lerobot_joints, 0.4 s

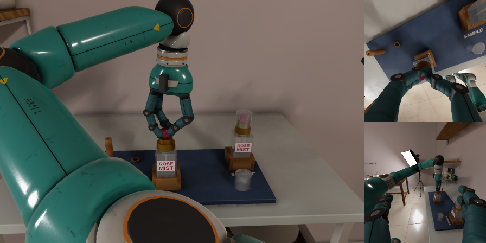R joints 79 38 13 106 117 -86 66, 455 -85 322, -14 99 -7, 99 14 2, 126, tips 0 -75 146, 12 74 147, -12 74 147. L joints 119 84 -65 102 -77 104 -56, 506 298 149, 2 5 -100, -24 -97 -5, 0, tips 0 6 141, 12 5 140, -12 -15 147. Torso joints 332. Base. Camera -45 196 430, 90 12 -42, 14 -99 2
{"right_j1.pos": 79.1, "right_j2.pos": 38.1, "right_j3.pos": 12.9, "right_j4.pos": 106.2, "right_j5.pos": 117.2, "right_j6.pos": -85.6, "right_j7.pos": 65.8, "right_grip.pos": 100, "right_thumb_x.pos": 0.0, "right_thumb_y.pos": -74.9, "right_thumb_z.pos": 145.6, "right_index_x.pos": 11.5, "right_index_y.pos": 73.6, "right_index_z.pos": 146.7, "right_middle_x.pos": -11.5, "right_middle_y.pos": 73.6, "right_middle_z.pos": 146.7, "left_j1.pos": 118.6, "left_j2.pos": 84.3, "left_j3.pos": -65.1, "left_j4.pos": 102.3, "left_j5.pos": -76.9, "left_j6.pos": 104.2, "left_j7.pos": -56.4, "left_grip.pos": 0, "left_thumb_x.pos": 0.0, "left_thumb_y.pos": 6.4, "left_thumb_z.pos": 141.4, "left_index_x.pos": 11.5, "left_index_y.pos": 4.8, "left_index_z.pos": 139.9, "left_middle_x.pos": -11.5, "left_middle_y.pos": -14.6, "left_middle_z.pos": 147.0, "t1.pos": 332.2, "forward.pos": 0.0, "left.pos": 0.0, "turn_left.pos": 0.0}

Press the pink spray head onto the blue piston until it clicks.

{"right_j1.pos": 79.4, "right_j2.pos": 38.0, "right_j3.pos": 12.6, "right_j4.pos": 105.8, "right_j5.pos": 117.0, "right_j6.pos": -85.6, "right_j7.pos": 65.7, "right_grip.pos": 100, "right_thumb_x.pos": 0.0, "right_thumb_y.pos": -74.9, "right_thumb_z.pos": 145.6, "right_index_x.pos": 11.5, "right_index_y.pos": 73.6, "right_index_z.pos": 146.8, "right_middle_x.pos": -11.5, "right_middle_y.pos": 73.6, "right_middle_z.pos": 146.8, "left_j1.pos": 116.9, "left_j2.pos": 84.7, "left_j3.pos": -65.6, "left_j4.pos": 102.7, "left_j5.pos": -77.7, "left_j6.pos": 102.6, "left_j7.pos": -56.8, "left_grip.pos": 0, "left_thumb_x.pos": 0.0, "left_thumb_y.pos": -18.2, "left_thumb_z.pos": 125.9, "left_index_x.pos": 11.5, "left_index_y.pos": 14.5, "left_index_z.pos": 133.5, "left_middle_x.pos": -11.5, "left_middle_y.pos": 16.6, "left_middle_z.pos": 131.2, "t1.pos": 331.8, "forward.pos": 0.1, "left.pos": 0.1, "turn_left.pos": 0.0}
